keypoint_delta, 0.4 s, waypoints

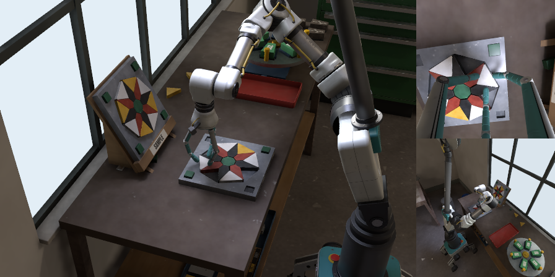R -18 1130 1353, 0 100 0, -54 0 84, 36, tips 0 -24 199, 22 13 200, -21 13 200. Base. Camera 1974, -1 61 79, 100 1 0

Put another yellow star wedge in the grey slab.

R500500500503500495497500505t500496500i502501500m497502500 B500500500
